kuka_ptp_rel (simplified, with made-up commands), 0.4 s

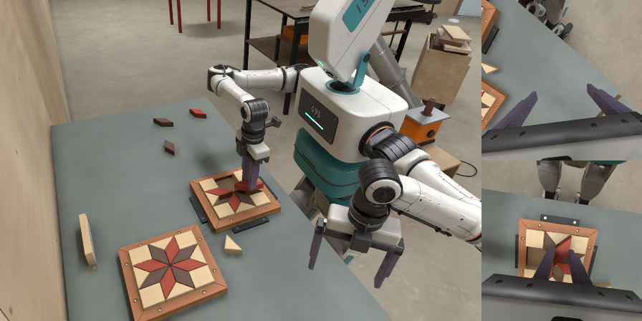R joints 94 11 -82 103 -84 98 -91, 363 14 937, 0 0 -100, -6 100 0, 35. L joints 153 85 -126 111 -75 114 -103, 330 440 1028, 0 0 -100, -77 64 1, 128. Torso joints 306. Base. Camera 726 740 1657, -32 -72 -62, -92 38 4

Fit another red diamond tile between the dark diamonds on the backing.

R: PTP_REL {A1 -0.58, A2 -0.31, A3 -0.64, A4 0.04, A5 -0.78, A6 -0.60, A7 0.03}
R: GRIP(25.3)
L: PTP_REL {A1 -0.01, A2 0.02, A3 -0.02, A4 -0.03, A5 -0.02, A6 -0.01, A7 -0.05}
